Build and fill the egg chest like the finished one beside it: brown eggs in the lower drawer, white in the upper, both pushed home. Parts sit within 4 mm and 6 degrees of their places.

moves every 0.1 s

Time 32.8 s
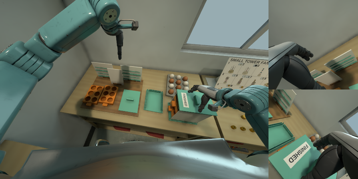C555 R583609307500600500495500600096t515488623i521606624m504606625e618585223 L482566357500600500505500400096t515512623i521394624m504394625e421543303 E497555

hold
R499501508
R496502521499502501500
R489502533499504501500
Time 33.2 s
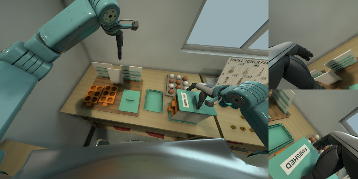C555 R582609313499600499497501600096t515488623i521606624m504606625e618585228 L482566357500600500505500400096t515512623i521394624m504394625e421543303 E497555

R480501540500507500500
R473500543500509500500
R468498543500510500500e468520560
R465497543500510500500
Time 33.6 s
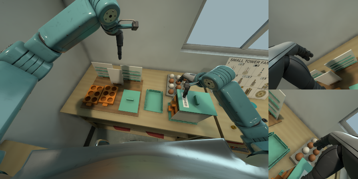C555 R570609331499600498510502599096t515488623i521606624m504606625e611590252 L482566357500600500505500400096t515512623i521394624m504394625e421543303 E497555

R463497544500511500500
R463497544500511500500
R463496543500511500500
R463496542500511500500
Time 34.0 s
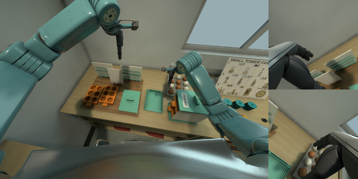C555 R555608349499600497526503596096t515488623i521606624m504606625e592593275 L482566357500600500505500400096t515512623i521394624m504394625e422543303 E497555

R463497542500511500500
R464497540500511500500
R466497538501511500500
R472497531501509500500e468481524
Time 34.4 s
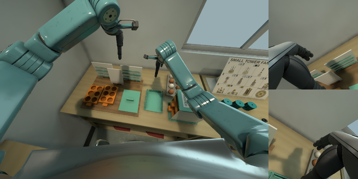C555 R540607366499600496542504591096t515488623i521606624m504606625e572588290 L482566357500600500505500400096t515512623i521394624m504394625e422543302 E497555

R480498522501506501500e482481518
R489499513501503501500e493487511
hold
R499500501
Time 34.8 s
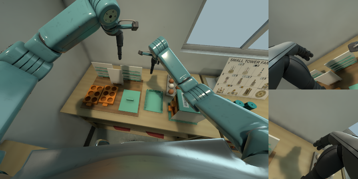C555 R535606371499600497545503589096t515488623i521606624m504606625e567582296 L482566357500600500505500400096t515512623i521394624m504394625e421544303 E497555

hold
hold
B501501502
B503506511
B508515527
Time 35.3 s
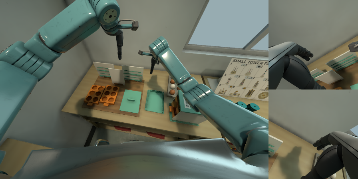C555 R535606371498600497545503589096t515488623i521606624m504606625e568582295 L482566357500600500505500400096t515512623i521394624m504394625e422543303 E497555

B513525543
B516533555
B518536561
B518535561
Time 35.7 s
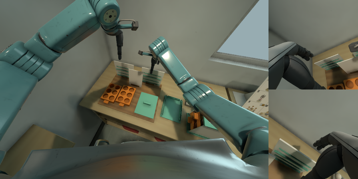C555 R536606371498600497545503589096t515488623i521606624m504606625e571582293 L482566357500600500505500400096t515512623i521394624m504394625e426543303 E497555

R501500499500501500500 B516531555
B512525543
B507515527
B502505510
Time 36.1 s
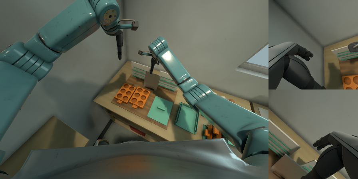C555 R536607371499600497546503589096t515488623i521606624m504606625e569582295 L483566357501600500505500400096t515512623i521394624m504394625e423544302 E497555

hold
hold
hold
R498500501
